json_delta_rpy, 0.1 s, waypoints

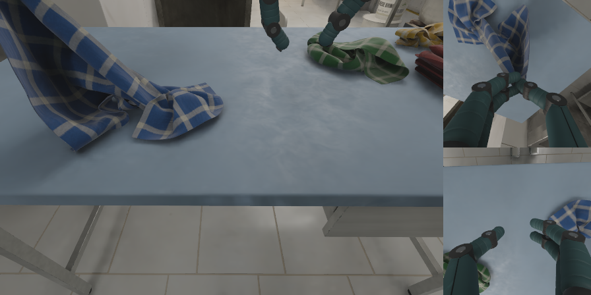R 473 -101 961, 0 0 -100, -2 100 0, 40, tips 0 -29 145, 12 28 146, -12 28 147. L 530 282 1047, 19 0 -98, -42 90 -8, 0, tips 0 6 145, 12 -3 146, -12 -2 146. Base. Head 0 45. Camera 190 0 1047, 71 0 -70, 0 -100 0

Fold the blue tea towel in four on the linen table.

{"right": {"position": {"x": 0.5, "y": -0.1, "z": -0.5}, "thumb": {"thumb_x": 0.0, "thumb_y": -0.6, "thumb_z": -0.1}, "index": {"index_x": 0.0, "index_y": -0.2, "index_z": 0.0}, "middle": {"middle_x": 0.0, "middle_y": 0.2, "middle_z": 0.0}}, "left": {"position": {"x": -0.2, "y": -0.1, "z": 0.1}, "rotation": {"roll": -0.1, "pitch": 0.0, "yaw": -0.5}, "thumb": {"thumb_x": 0.0, "thumb_y": -23.0, "thumb_z": -14.0}, "index": {"index_x": 0.0, "index_y": 19.1, "index_z": -10.0}, "middle": {"middle_x": 0.0, "middle_y": 18.0, "middle_z": -9.7}}, "base": {"forward": 3.5, "left": 46.8, "turn_left": 0.0}, "head": {"pan": 0.0, "tilt": 0.5}}
